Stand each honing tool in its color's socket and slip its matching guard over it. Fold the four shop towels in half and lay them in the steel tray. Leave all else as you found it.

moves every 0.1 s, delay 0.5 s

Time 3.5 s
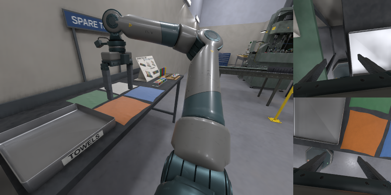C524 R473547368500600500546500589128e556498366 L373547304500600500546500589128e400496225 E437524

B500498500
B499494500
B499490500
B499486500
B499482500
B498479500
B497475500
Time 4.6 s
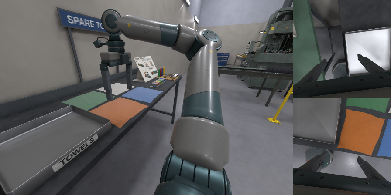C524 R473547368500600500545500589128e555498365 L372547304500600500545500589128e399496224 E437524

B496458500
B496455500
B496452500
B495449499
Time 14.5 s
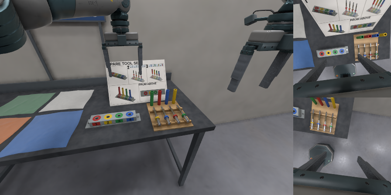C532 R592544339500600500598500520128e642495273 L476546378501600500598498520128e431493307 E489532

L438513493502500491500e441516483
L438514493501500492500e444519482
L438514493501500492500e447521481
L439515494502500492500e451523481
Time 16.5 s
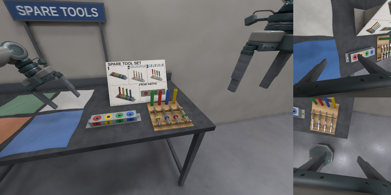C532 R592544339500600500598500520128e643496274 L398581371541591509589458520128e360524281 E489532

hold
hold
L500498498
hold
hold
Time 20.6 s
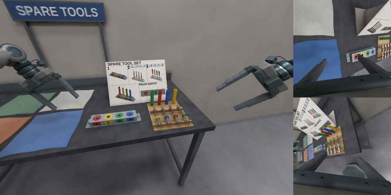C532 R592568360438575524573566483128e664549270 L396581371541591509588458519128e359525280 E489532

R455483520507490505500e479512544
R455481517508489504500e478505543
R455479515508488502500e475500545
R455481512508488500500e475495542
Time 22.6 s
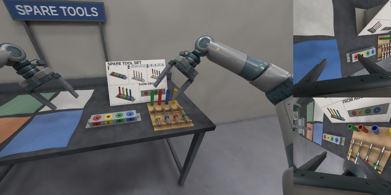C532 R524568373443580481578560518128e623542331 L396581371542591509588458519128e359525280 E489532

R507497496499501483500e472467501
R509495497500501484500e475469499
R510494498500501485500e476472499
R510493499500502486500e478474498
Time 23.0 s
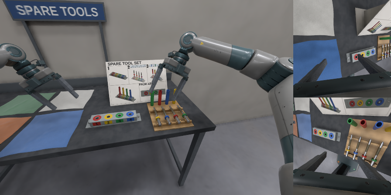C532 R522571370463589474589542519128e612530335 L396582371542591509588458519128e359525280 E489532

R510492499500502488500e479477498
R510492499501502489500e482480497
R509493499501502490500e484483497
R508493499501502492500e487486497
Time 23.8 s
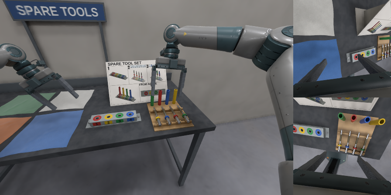C532 R527569369495596473598510516128e598510334 L396582371542591509588458519128e359525280 E489532

hold
hold
hold
hold
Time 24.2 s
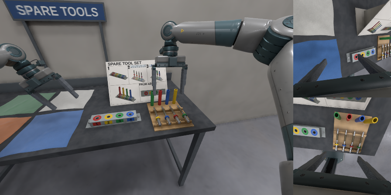C532 R529567369502597474599502514128e595505333 L396582371542591509588457519128e359525280 E489532

R501499499
R501499498
hold
hold
R501499499
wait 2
R501502500499500500494
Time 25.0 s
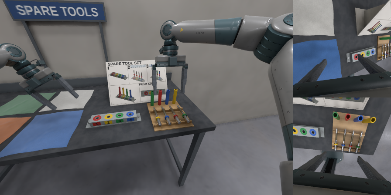C532 R530566369503597475599500514128e594504332 L396582371542591509588457519128e359525280 E489532

R500507502499500500477
R500516506
R499524510498500499474
R499533514497499499500
R499540517496499499476e484524518
R499545518496499500500e483526519
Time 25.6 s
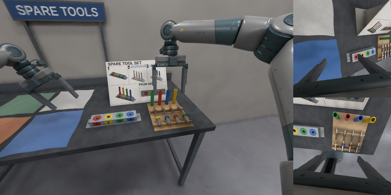C532 R530566369503597474599500514114e594504332 L396582371542591509588457519128e359525280 E489532

R498546517497499500486
R498544514497499500500
R499541510498499500496
R501536504
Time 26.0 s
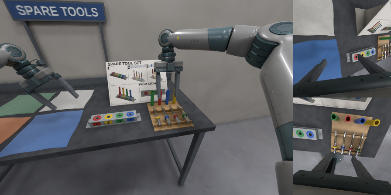C532 R529575373504596471599500514064e592509336 L396582371542591509588458519128e359525280 E489532

R501531499
R502526495500500500500
R502523492e501510503
R502520492
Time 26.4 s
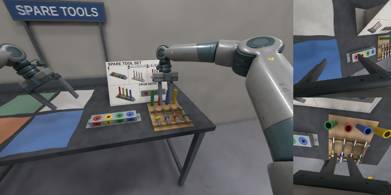C532 R528590378505594467599500516036e588517341 L396582371542591509588458519128e359525280 E489532

R502516493
R501512495
R501508496
hold
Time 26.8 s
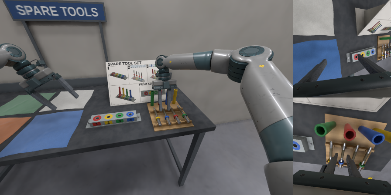C532 R528601378505594466599500516036e587524344 L396582370542591509588457519128e359525280 E489532

hold
hold
hold
R501499499500500500464
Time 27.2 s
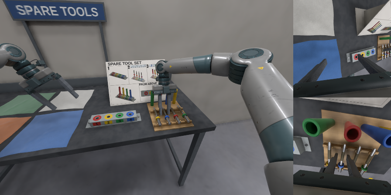C532 R529606376505594466599500516036e589525344 L396582370542591509588457519128e359525280 E489532

hold
hold
hold
hold
hold
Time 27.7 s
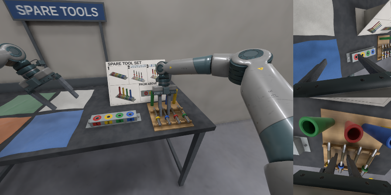C532 R529607376505594466599500516036e589526344 L396582371542591509588457519128e359525280 E489532

R500497499
R500493499
R500486499
R500478499
R500473499501500500500
R498469499503500500500
R495470499507500501500e501480492
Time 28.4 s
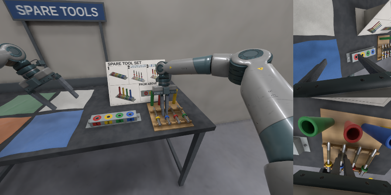C532 R529607376506594466599500516011e589526344 L396582371542591509588457519128e359525280 E489532

R492473498510500502500e504478490
R489478498515499503500
R486483498518499503500
R484486499520499504500
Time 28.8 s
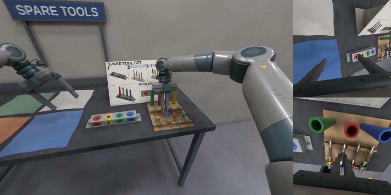C532 R529602376505594466599500516011e589524343 L396582370542591509588457519128e359525279 E489532

R483487499521500504500
R483487499522500504500
R483487499522499504500e507480486
R482486498522499504500e505480486
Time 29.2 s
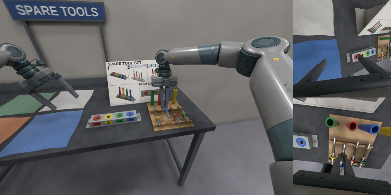C532 R526593376504597477599500516011e591516340 L396582370542590509588457519128e359525279 E489532

R482486498522499505500e503480487
R482485498522499505500
R482485498522499505500
R480486499522499504500
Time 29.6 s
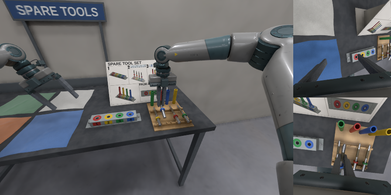C532 R521589376500600501599500517011e595510335 L396582371542591509588457519128e359525280 E489532

R478487499522499504500
R474488500522499504500
R471489500522499504500
R469490500522499505500e469490503
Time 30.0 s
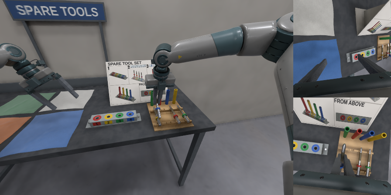C532 R515585376495596527598500518011e597502330 L396582371542590509588457519128e359525280 E489532

R467491500522499505500
R465491500522498505500
R465491500522498505500
R464491500522499505500
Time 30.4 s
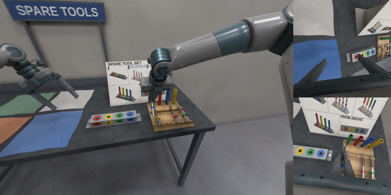C532 R507581376491586550598500518011e594497328 L396582371542591509588457519128e359525280 E489532

R465491500522499505500
R468492500521499505500
R471495499519499504500e452511510
R478499499515499503500e458512508
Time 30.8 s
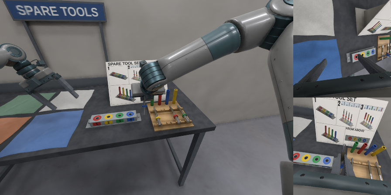C532 R497578377486570570598500519011e583494329 L396582371542591509588457519128e359525280 E489532

R484504498512499502500
R491506498
R496509498504500501500
R499507499
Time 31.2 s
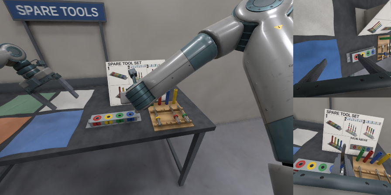C532 R485575377482550585598500521011e567496333 L396582371542591509588457519128e359525280 E489532

R500505499
hold
R501501499
hold
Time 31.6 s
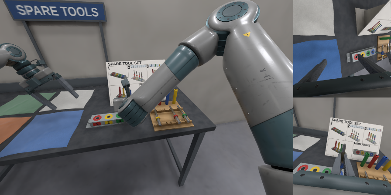C532 R478576377480536591598500522011e556500336 L397582371542590509588457519128e359525280 E489532

hold
hold
hold
R502501499
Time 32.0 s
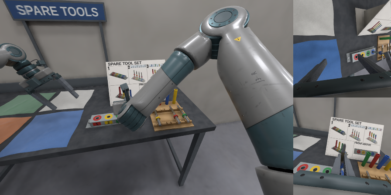C532 R477579377480535592598500521011e553502337 L397582371542591509588457519128e359525280 E489532

R502503499
R502505499
R501506499
R501506499
R501506499
R501507499
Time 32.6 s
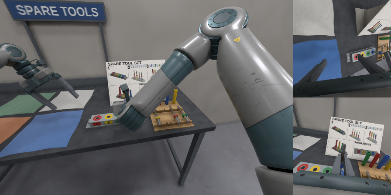C532 R477579377480535592598500521011e553502337 L397582371542590509588457519128e359525280 E489532

R501507500
R501507500
R501506499
R501506499
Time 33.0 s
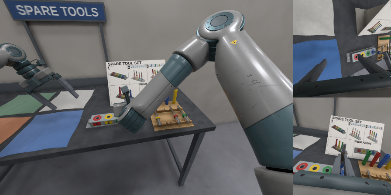C532 R478581377480535592598500521011e553504338 L397582371542590509588457519128e359525280 E489532

R501506499
R501506500
R501506500
R501506500
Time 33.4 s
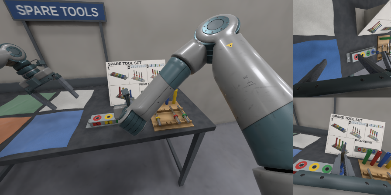C532 R478584377480535592598500521011e552506339 L397582371542590509588457519128e359525280 E489532

R501506499
R501506499
R501507499
R501499499
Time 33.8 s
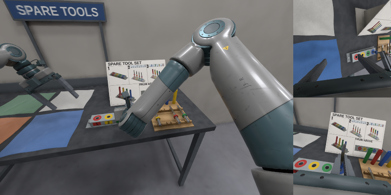C532 R478586377480535592598500521011e551508340 L397582371542590509588457519128e359525280 E489532

R501499500
hold
hold
hold
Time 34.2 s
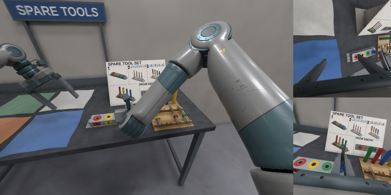C532 R478588377480535592598500521011e550509341 L397582371542590509588457519128e359525280 E489532

hold
R501499500501500500525
hold
hold
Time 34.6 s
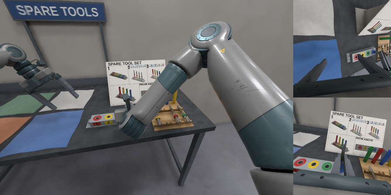C532 R478588377480535592598500521011e550509341 L397582371542590509588457519128e359525280 E489532

R501499499
hold
hold
hold
hold
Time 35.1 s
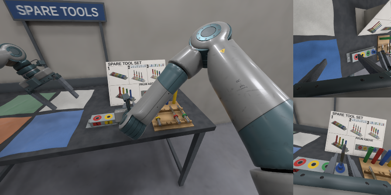C532 R478588377480534592598500521036e550509341 L397582371542590509588457519128e359525280 E489532

R501498496
R502496492
R504494485
R506491479
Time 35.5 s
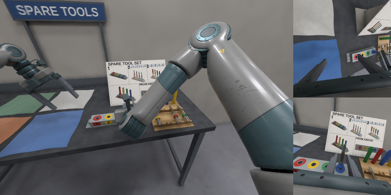C532 R478588377480534592598499521036e550509341 L397582371542590509588457519128e359525280 E489532

R510490475498500500500
R514489474496500500500
R520490479492500499500
R525492486488501498500
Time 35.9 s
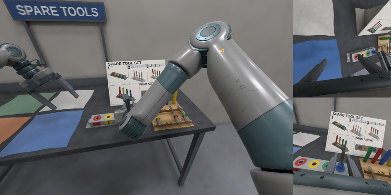C532 R478588376480534592598499521036e550509341 L397582371542590509588457519128e359525280 E489532

R530494495484501497500
R533496502481501496500
R536497506480501496500e566484485
R537497508479501496500
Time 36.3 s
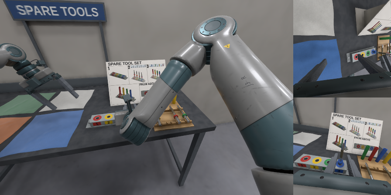C532 R481585368480537591598500522036e550506339 L397582371542590509588457519128e359525280 E489532

R537498508478500496500
R537498509477500496500
R537497509477500496500
R538497508478501496500
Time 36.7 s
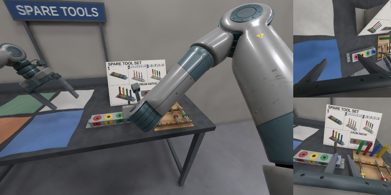C532 R491583367483553583598500520036e565500336 L397582371542590509588457519128e359525280 E489532

R537498508478501496500
R537499508478501496500
R537501509478500496500e525511496
R537504509478500496500
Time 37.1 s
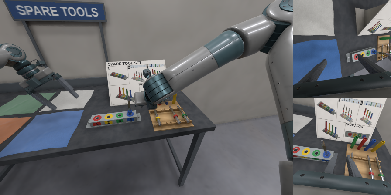C532 R503583370487573567598500520036e586497330 L396582371542590509588457519128e359525280 E489532

R537507509478501496500
R537510510478501496500
R537511510478501496500
R537511511478501496500
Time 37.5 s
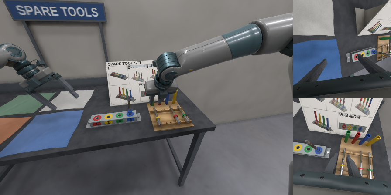C532 R515583373491588547598500519036e600498326 L396582371542590509588457519128e359525280 E489532

R537511510478501496500
R537510510478501496500e491519515
R537510510478501496500e487518516
R536509510478501495500
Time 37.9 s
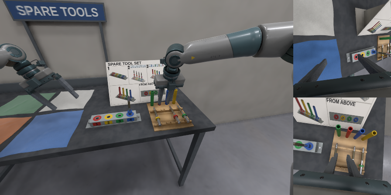C532 R527585377495597523598501518036e606504326 L396582371542591509588457519128e359525280 E489532

R533510509480500496500
R530511507482500496500
R525514504486500497500
R520516501489501497500
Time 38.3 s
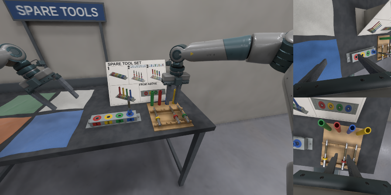C532 R539589381499600497599501517036e607511330 L396582371542591509588458519128e359525280 E489531

R514518497493501498500
R509520494
R505521492
R503521491e503508502
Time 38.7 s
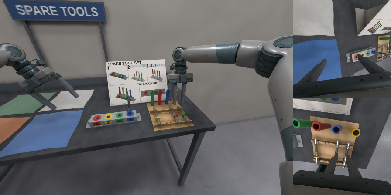C532 R550592384504597474599501516036e603517335 L396581371542591509588458519128e359525280 E489532

R502519492
R501516493
R501512495
R501508496e501509503
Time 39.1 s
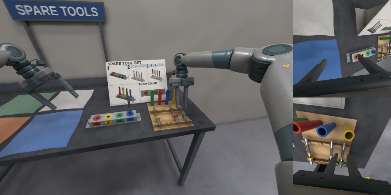C532 R554599383505594466599500516036e601522338 L396581370542591509588458519128e359525279 E489532

Re501509503
hold
hold
hold
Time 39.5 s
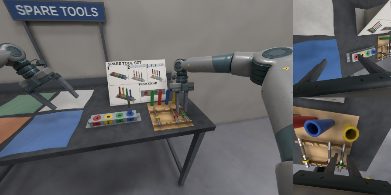C532 R555605381505594466599500516036e603524338 L396581371542591509588457519128e359525280 E489532

hold
R500499499500500500464
hold
hold
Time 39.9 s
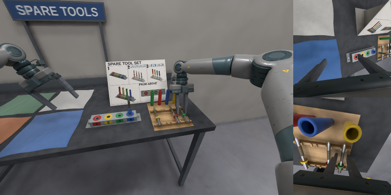C532 R555607380505594466599500516036e604526338 L396582371542591509588458519128e359525280 E489532

hold
hold
hold
R500496499
R500493499
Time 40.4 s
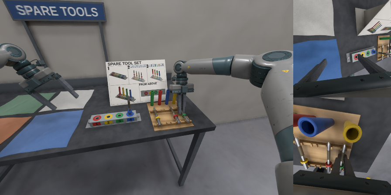C532 R555607380505594466599500516011e605526338 L396582371542591509588458519128e359525280 E489532

R500486499
R500480498
R499474498501500500500
R496470498503500501500
R490470497506499501500
R485472495509499502500e502480491
R478478493513499502500
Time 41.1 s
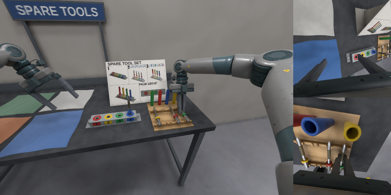C532 R554605380505594466599500516011e605525338 L396582370542591509588458519128e359525279 E489532

R473482492517499503500
R468485491519499504500
R466486491521499504500
R465486491521500505500e504482488
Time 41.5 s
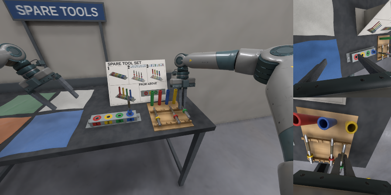C532 R553597380505595469599500516011e605522336 L396582370542591509588458519128e359525279 E489532

R464486491522499505500e501481488
R465486490521499505500e498481490
R464485490522499505500
R464485490522499504500
